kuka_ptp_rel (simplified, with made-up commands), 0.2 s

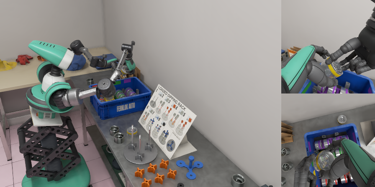R joints 121 30 -70 72 99 -101 95, 584 -66 279, -27 66 -70, 65 -41 -64, 60, tips 15 9 125, 24 83 125, 6 84 126, -11 42 56, -22 42 51. L joints 134 23 -94 114 46 -90 141, 568 -46 275, 64 -41 -65, -72 -62 -32, 74, tips 15 -2 125, 24 -91 126, 6 -91 126, -10 -40 66, -21 -39 60. Torso joints 144. Base. Camera -100 -1698 1059, 39 78 -49, 90 -44 1

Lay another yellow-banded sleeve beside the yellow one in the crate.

R: PTP_REL {A1 -0.02, A2 -0.01, A3 -0.01, A4 -0.05, A5 -0.01, A6 0.01, A7 -0.04}
R: GRIP(45.0)
L: PTP_REL {A1 -0.24, A2 -0.29, A3 -0.19, A4 -0.38, A5 -0.28, A6 0.18, A7 0.06}
L: GRIP(68.1)
L: SET_thumb({thumb_x -0.1, thumb_y -2.7, thumb_z 0.0})
L: SET_index({index_x 0.0, index_y 4.2, index_z 0.0})
L: SET_middle({middle_x 0.0, middle_y 5.2, middle_z 0.0})
